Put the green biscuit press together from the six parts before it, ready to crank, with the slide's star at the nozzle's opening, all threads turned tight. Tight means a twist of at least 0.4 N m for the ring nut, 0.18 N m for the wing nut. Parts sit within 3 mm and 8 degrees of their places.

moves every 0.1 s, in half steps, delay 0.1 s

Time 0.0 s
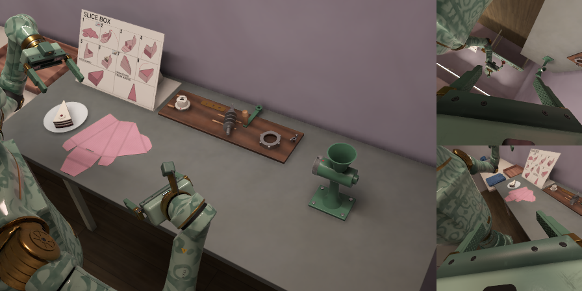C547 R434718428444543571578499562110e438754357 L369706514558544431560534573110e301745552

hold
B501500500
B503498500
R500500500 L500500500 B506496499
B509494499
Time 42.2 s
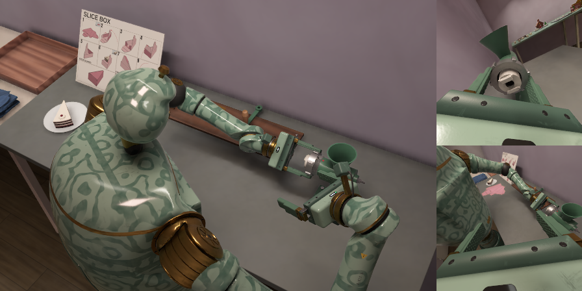C547 R521718422448543574582499558110e521754350 L543775487583501445458564436071e436745544

hold
L505498496539500475500
L505498496577502450500
L506498495592502439500
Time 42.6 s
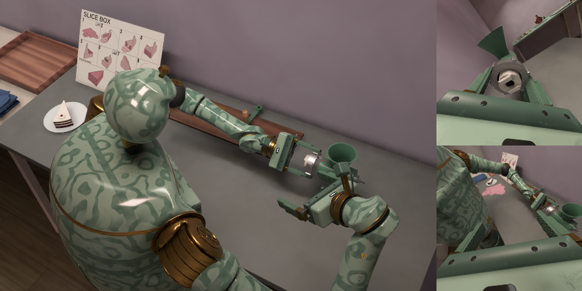C547 R521718422448543574582499558110e521754350 L543775487584501445471586457070e435747544

L505498494592502439500e491526491
L505498494592502439500e490528490
L505500494593502438500
L505500494592502439500
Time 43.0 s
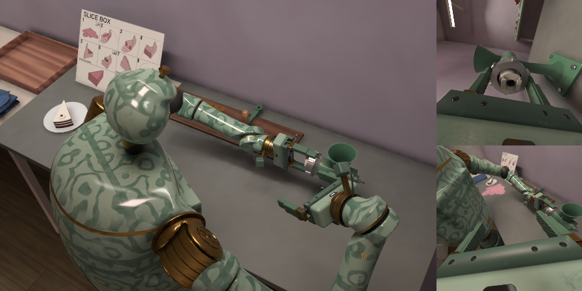C547 R521718422448543574582499558110e522754350 L543774487583501445515596524070e432752542

L505500494592502439500e504504495
L505500494593502438500e506498498
L505500494593502438500e506498498
L506500495593504438500e508500497
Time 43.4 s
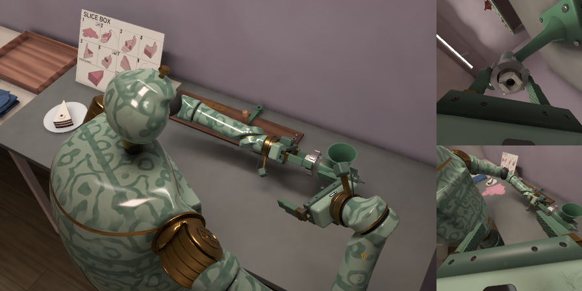C547 R521718422448543574582499558110e522754350 L543774487584501446548545575070e432753542

L506500495592504439500e508498497
L506502495592504439500e508496497
L506502495593504438500e509496499
L505502496593504441500e510494500
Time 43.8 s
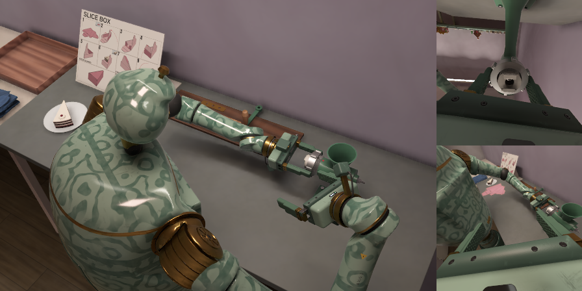C547 R521718421448543574582499558110e521754350 L543774486584500446551465579071e432753541

L505502496594502439500e508492501
L505502496593502441500
L505500496594504439500e510494500
L506500498594502439500e511490502
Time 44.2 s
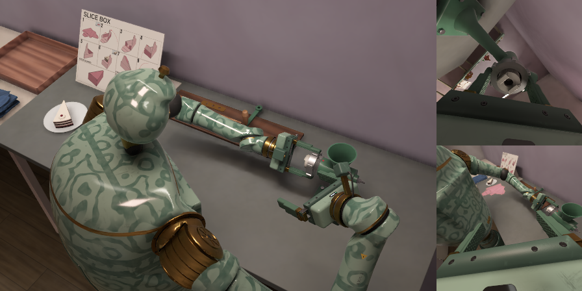C547 R521718421448543574582499558110e522754350 L543774486584499445521408533070e432753541

L506500498596502441500
L506500498594502442500e506496498
L506500498593502441500e507494500
L506500498594500439500e508494501
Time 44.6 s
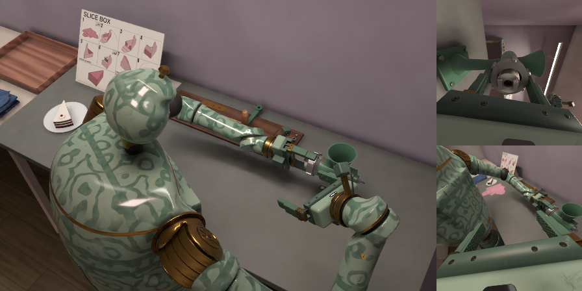C547 R521718421448543574582499558110e521754350 L543774486583500445477409465070e432753541

L506498498594500439500
L506498498594500439500e504500499
L506498498593502441500
L505498496594502439500e502504496
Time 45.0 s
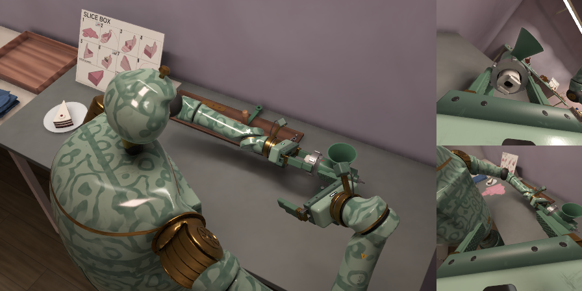C547 R521718422448543574582499558110e522754350 L543775486583501445448469421070e432753542

L505498496593502438500
L505498496593502438500
L505498496585504444500
L504498495555504463500
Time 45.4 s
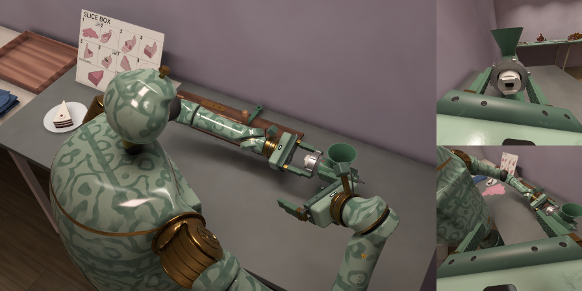C547 R521718421448543574582499558110e522754350 L543775486584500446452547426070e430757540

hold
L504498495505502496500
hold
hold
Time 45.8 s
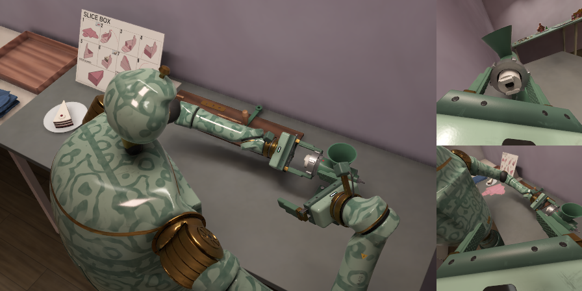C547 R521718422448543574582499558110e522754350 L543774486584500446455556431070e430757539

L504500495500502500520
hold
hold
hold
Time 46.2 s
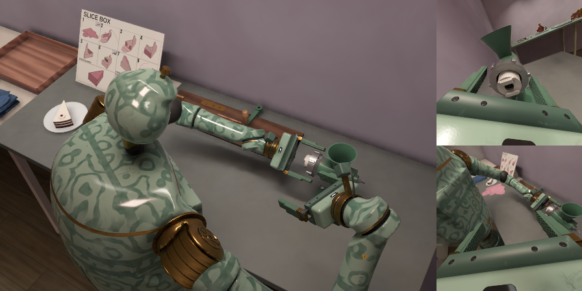C547 R522718421448543574582499558110e522754350 L544775485583500445454556431090e431757539

L497500502494500505500
L498500501463500524500
L499498498431500547500
L500498500415500556500
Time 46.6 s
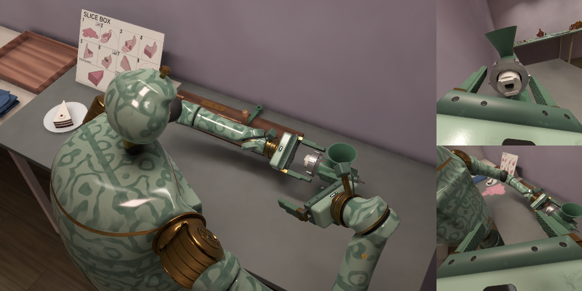C547 R522718421448543574582499558110e522754350 L544775486583500445447527420090e432755540

L498498501412498559500
L498500501412498559500
L499498498412500559500
L500498500410500557500
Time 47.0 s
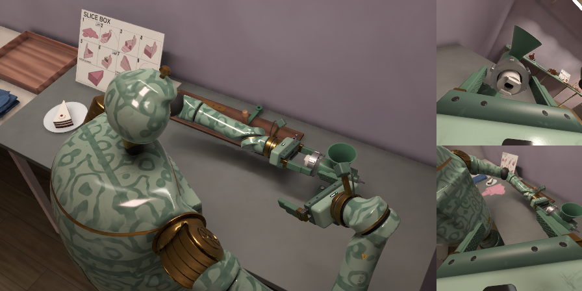C547 R521718421448543574582499558110e522754350 L544774486583500445452450428090e434751542

L498500501412498559500
L498500501412500559500
L500498500410500557500
L500498500410498557500
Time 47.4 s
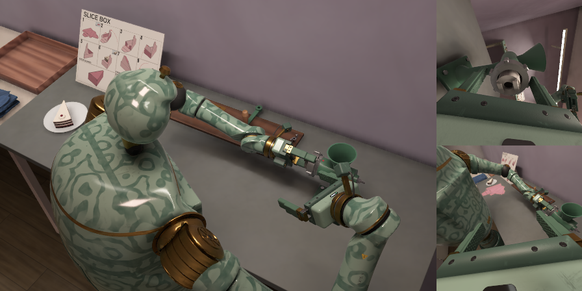C547 R521718421448543574582499558110e522754350 L544775486583500445487403480090e436747544

L499498498412500559500
L497498500412500559500
L500498500413500557500
L500500500412500559500
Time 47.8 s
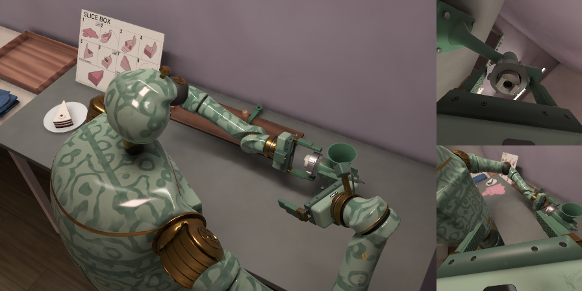C547 R522718421448543574582499558110e522754350 L544775486583500445530415544090e438743544

L499498498410498557500
L499498498410498557500
L497498500412500559500
L498500501412500559500
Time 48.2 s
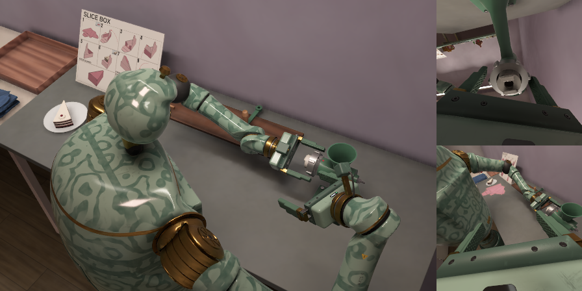C547 R522718421448543574582499558110e522754350 L544774486583500445554479581090e440740545

L500500500412500559500
L500498500410500557500
L498500501409498558500
L498498501412498559500
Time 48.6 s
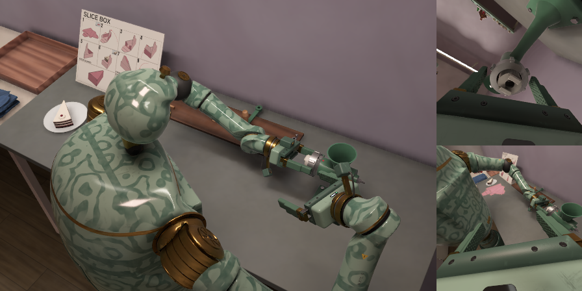C547 R522718421448543574582499558110e522754350 L544775486583499445546555569090e441739545

L499498498412500559500
L500500500412500559500
L500500500412500559500
L498498501410500557500
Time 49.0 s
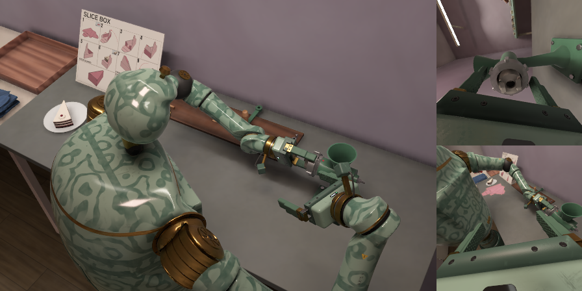C547 R522718421448543574582499558110e522754350 L544775486583500445510598516090e442737545

L497498500409500558500e507490500
L499500498412500559500
L500500500412500559500
L500498500410500560500
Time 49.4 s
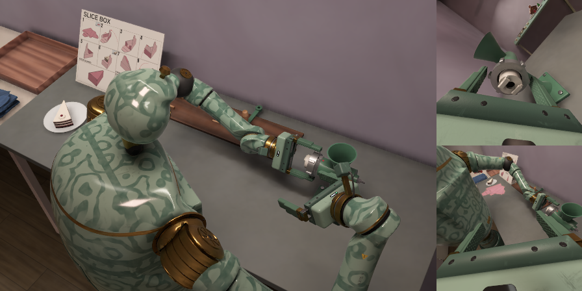C547 R522718421448543574582499558110e522754350 L543775486583500445469582452090e443736545

L498498501416500555500
L497500500448500535500
L499500498481500511500
hold
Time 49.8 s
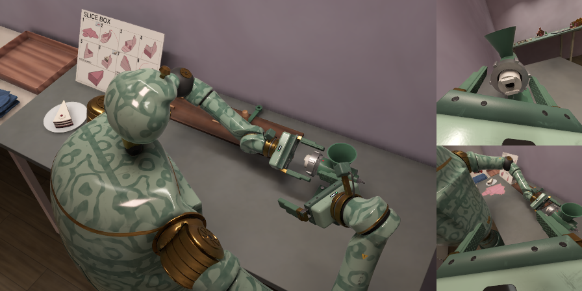C547 R522718421448543574582499558110e522754350 L543775486583500445451546426090e443736545

L500498500500500500460
L500498500500500500460
L498498501502500499460
L498498501502500499490
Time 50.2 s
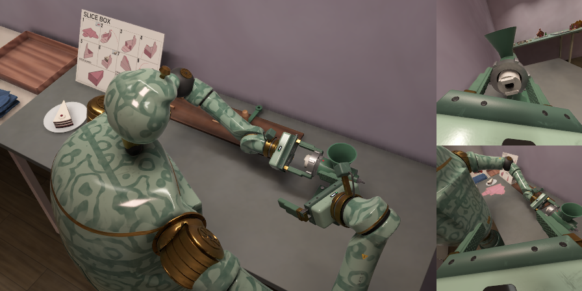C547 R522718421448543574582499558110e522754350 L543775486583500445451546426070e443736545

L498498501506500495490
L500498500537500476490
L500498500571500454500
L500498500585500444500e500500500
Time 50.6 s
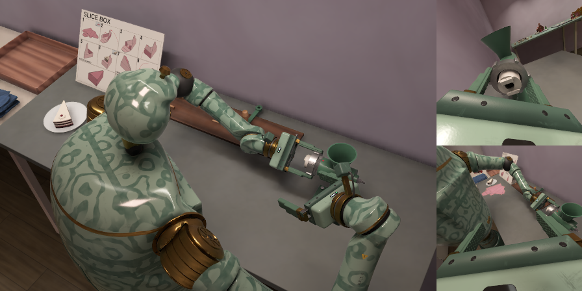C547 R521718421448543574582499558110e522754350 L543775486583500445462572442070e443736545

L500498500588500441500
L500498500588500441500
L500498500590500440500
L500498500590500440500
